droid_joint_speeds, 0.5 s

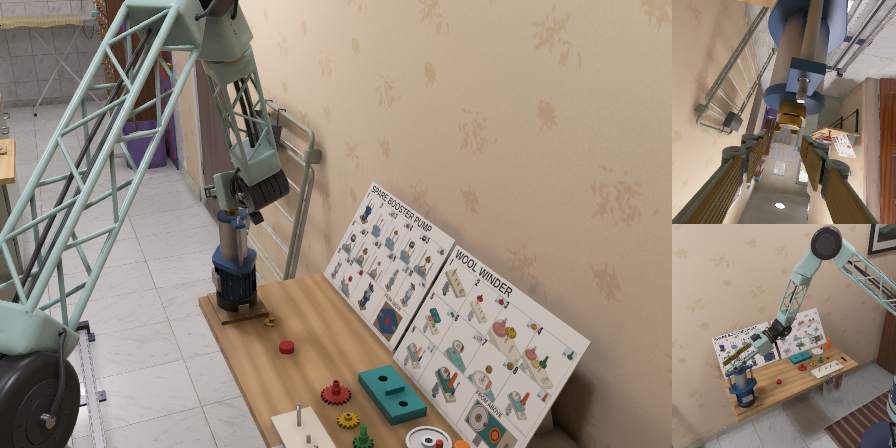R joints 0 46 111 128 53 -164, 989 214 313, 69 63 -35, -69 73 -6, 56. Torso joints 156. Base. Camera -425 -557 913, 87 29 -40, 32 -95 0

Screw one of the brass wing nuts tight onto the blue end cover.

[-0.09, -0.17, -0.24, -0.81, -0.71, 0.17, 0.75, 0.000, 0.000, 0.000, 0.000]
